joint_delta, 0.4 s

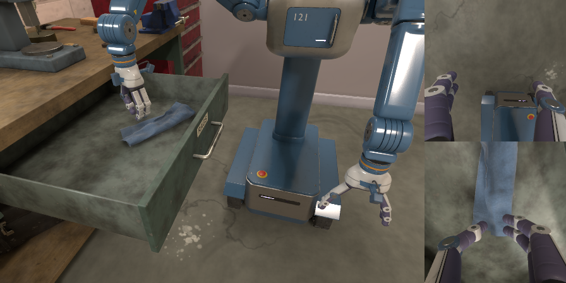R joints 141 39 87 142 53 112, 535 -460 710, 0 0 -100, 42 91 0, 26, tips 0 -22 146, 12 21 147, -12 21 147. L joints 113 -7 82 6 -26 92, 589 176 540, 5 -1 -100, 1 -100 1, 126, tips 0 75 145, 12 -74 147, -12 -74 147. Torso joints 484. Camera 1103 -30 1085, -76 -26 -59, -30 95 -3

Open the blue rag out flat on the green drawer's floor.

R508504506494502572500t500500500i500500500m500500500
